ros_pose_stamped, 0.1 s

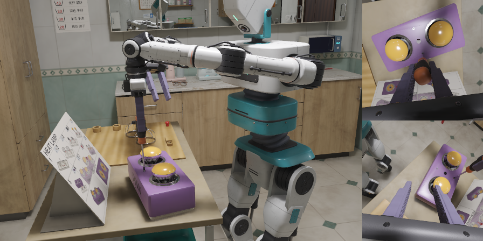R 408 -157 307, -1 57 -82, 97 21 14, 50. L 566 11 265, -1 0 -100, 34 94 0, 31. Base. Camera 955 1045 625, -44 -85 -30, -88 47 -4
right_pose: {position: {x: 0.4081, y: -0.1574, z: 0.3067}, orientation: {x: -0.581, y: -0.756, z: -0.237, w: 0.186}}
right_gripper: {position: 0.0498}
left_pose: {position: {x: 0.5664, y: 0.0112, z: 0.2648}, orientation: {x: -0.172, y: -0.985, z: 0.001, w: 0.005}}
left_gripper: {position: 0.0309}
base: {forward: 0.0000, left: 0.0000, turn_left: 0.000}

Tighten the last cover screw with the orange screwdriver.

right_pose: {position: {x: 0.4085, y: -0.1576, z: 0.3065}, orientation: {x: -0.581, y: -0.756, z: -0.237, w: 0.187}}
left_pose: {position: {x: 0.5671, y: 0.0110, z: 0.2628}, orientation: {x: -0.174, y: -0.985, z: 0.002, w: 0.007}}
left_gripper: {position: 0.0005}
